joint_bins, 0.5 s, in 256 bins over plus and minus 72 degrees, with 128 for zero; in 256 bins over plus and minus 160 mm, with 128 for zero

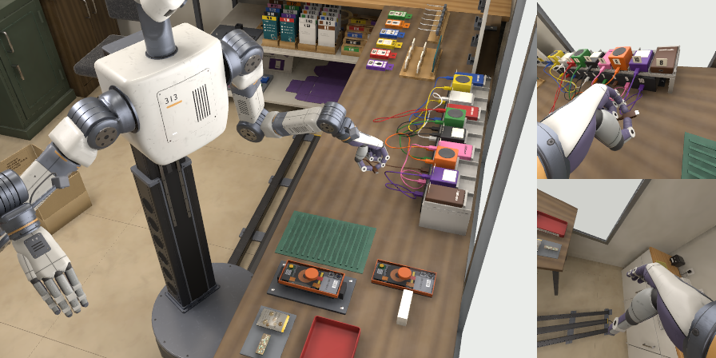R joints -14 59 56 126 75 -102 9, 360 -479 372, 0 0 -100, 100 0 0, 96, tips 15 -12 123, 21 106 124, 4 106 125, -13 107 122, -28 104 102. L joints -16 13 23 130 -3 -83 61, 390 437 121, 31 -11 -95, -35 -93 -1, 2, tips 18 -34 106, 19 -58 108, 6 -45 63, -10 -43 56, -22 -41 51. Torso joints 788. Base. Camera 1174 -596 1237, -59 47 -66, 67 74 -6

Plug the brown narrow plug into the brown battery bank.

128 128 128 128 128 128 128 255 128 128 128 128 128 128 128 128 128 128 128 128 128 128 128 170 122 106 86 80 98 179 0 128 128 128 128 128 128 128 128 128 128 128 128 128 128 128 128 128 128 128
